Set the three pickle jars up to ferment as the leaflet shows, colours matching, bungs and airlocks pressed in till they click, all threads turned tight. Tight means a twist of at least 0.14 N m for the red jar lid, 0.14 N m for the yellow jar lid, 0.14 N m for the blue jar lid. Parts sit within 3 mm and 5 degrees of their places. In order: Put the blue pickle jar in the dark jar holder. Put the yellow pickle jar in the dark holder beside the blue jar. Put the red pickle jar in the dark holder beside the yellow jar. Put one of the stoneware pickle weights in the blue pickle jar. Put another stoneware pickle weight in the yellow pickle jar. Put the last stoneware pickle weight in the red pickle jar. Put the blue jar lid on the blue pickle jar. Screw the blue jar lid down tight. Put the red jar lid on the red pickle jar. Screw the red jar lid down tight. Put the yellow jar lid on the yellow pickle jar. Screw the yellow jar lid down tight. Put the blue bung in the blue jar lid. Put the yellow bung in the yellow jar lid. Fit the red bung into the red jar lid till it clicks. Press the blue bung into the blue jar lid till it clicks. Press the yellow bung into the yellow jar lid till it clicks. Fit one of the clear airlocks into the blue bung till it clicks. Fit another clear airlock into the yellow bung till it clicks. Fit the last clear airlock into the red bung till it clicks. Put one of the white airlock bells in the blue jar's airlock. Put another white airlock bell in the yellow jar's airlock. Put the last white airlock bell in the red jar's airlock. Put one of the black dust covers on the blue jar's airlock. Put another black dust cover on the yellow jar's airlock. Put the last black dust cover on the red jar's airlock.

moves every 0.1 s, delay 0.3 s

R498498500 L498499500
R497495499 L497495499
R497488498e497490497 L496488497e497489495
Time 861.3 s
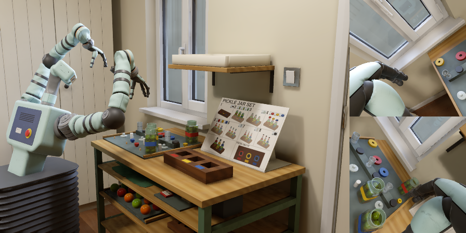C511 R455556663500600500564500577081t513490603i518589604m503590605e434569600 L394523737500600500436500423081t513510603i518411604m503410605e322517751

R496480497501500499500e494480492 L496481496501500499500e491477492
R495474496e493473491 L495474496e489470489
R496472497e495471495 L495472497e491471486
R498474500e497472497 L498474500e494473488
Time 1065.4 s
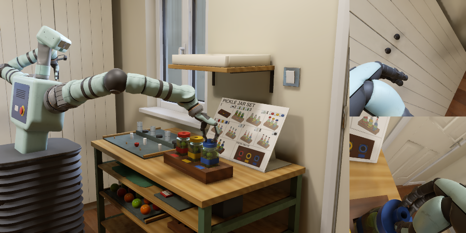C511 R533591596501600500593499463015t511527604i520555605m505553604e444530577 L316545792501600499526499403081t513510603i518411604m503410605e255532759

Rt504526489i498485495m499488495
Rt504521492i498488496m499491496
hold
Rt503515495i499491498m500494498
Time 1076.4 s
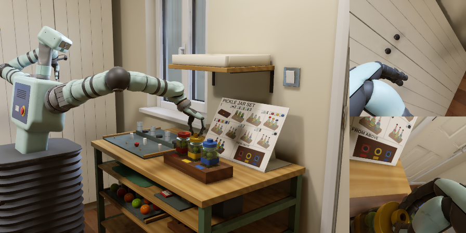C511 R521590616498600494594500465017t513523604i520553605m506553605e444528579 L317545792500600500526499403081t513510603i518411604m503410605e255532759

R499496500500519500500e509495516
R499497500500524500500
R499498500500524500500
R500500500499519500500
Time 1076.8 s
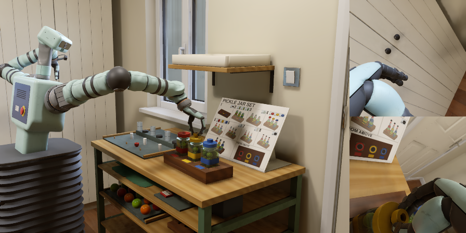C511 R520589616497600495589500455017t513523604i520553605m506553605e445528580 L317545792500600500526500403081t513510603i518411604m503410605e255532759

R500501499499513500500
R499501499500507500500
hold
hold
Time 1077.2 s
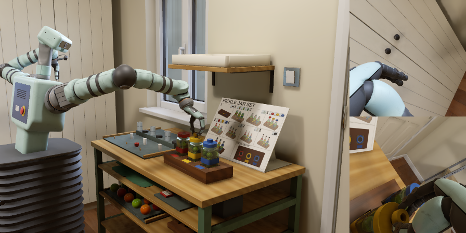C511 R521589616496600496570500429017t513523604i520552605m506553605e449527587 L317545792500600500526499403081t513510603i518411604m503410605e255532759

R499501500t502518494i498491497m499491496
R499503500t503527489i497486495m499486494
R499504499t504529488i497485495m499485493
R499504499t504530487i497484494m499484493
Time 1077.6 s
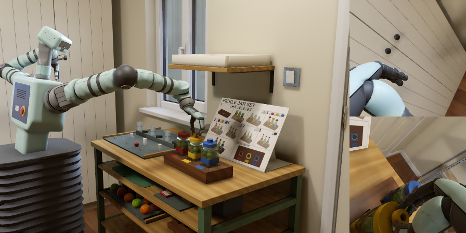C511 R521589616496600496567500426017t513523604i520552605m506553605e450527589 L317545792500600500526499403081t513510603i518411604m503410605e255532759

R499505500
hold
Rt503527489i498486495m498485494
Rt503526490i499487495m498486494
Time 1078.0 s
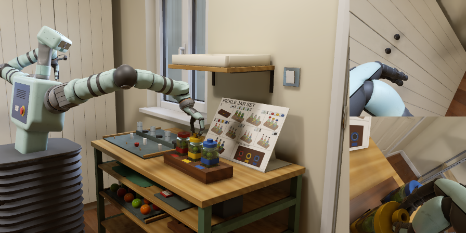C511 R521590616496600496567500426016t513524604i519552605m507553605e450527589 L317545792501600500526499403081t513510603i518411604m503410605e255532759

Rt503524491i499488496m498487494
Rt503523492
R499504499500501500500t503521492i498489496m498488495
R499505499500509500500t503521493
R499506499500514501500i498490497
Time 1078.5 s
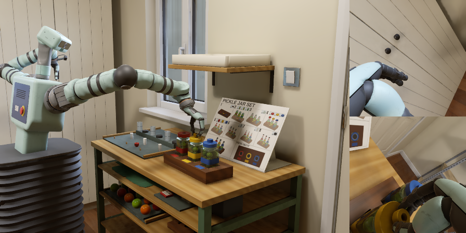C511 R521590616496600496567500426016t513524604i520552605m506553605e450527589 L317545792501600499526499403081t513510603i518411604m503410605e255532759

R499506499500496501500t503522492i498489496m500487495
R499507499500478501500t504523491
R499507498500494500500
R499507498500516500500t503525490i498487495m500487494
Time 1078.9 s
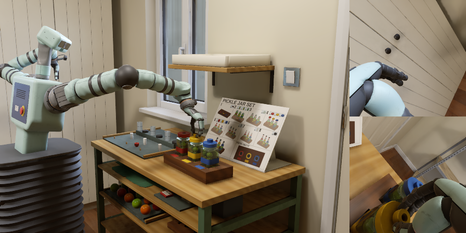C511 R521590616496600496558499418016t512524604i520552605m504553605e452527592 L317545792501600500526499403081t513510603i518411604m503410605e255532759

R500508499500509501500t503526490m499486494
R500507500500493501500
R499503499500491501500
R499499498t503524491i497488496m500487495
